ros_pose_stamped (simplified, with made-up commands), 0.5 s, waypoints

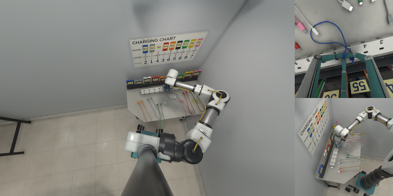R 587 -90 44, 11 1 -99, 42 90 5, 12, tips 0 -11 199, 10 7 199, -12 8 199. Base. Camera 36 5 1091, 35 7 -93, 20 -98 0
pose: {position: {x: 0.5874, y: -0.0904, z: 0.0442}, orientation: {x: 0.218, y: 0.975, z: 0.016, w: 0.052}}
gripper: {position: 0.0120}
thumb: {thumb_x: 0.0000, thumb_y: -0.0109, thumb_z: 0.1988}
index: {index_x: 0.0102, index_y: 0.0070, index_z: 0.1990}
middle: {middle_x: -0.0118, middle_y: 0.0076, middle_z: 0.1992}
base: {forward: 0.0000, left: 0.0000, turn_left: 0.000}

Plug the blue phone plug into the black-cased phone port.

pose: {position: {x: 0.5873, y: -0.0965, z: 0.0661}, orientation: {x: 0.217, y: 0.975, z: 0.015, w: 0.052}}
gripper: {position: 0.0000}
thumb: {thumb_x: 0.0000, thumb_y: -0.0022, thumb_z: 0.1954}
index: {index_x: -0.0011, index_y: -0.0007, index_z: 0.1944}
middle: {middle_x: 0.0000, middle_y: 0.0005, middle_z: 0.1944}
base: {forward: 0.0000, left: 0.0001, turn_left: 0.000}
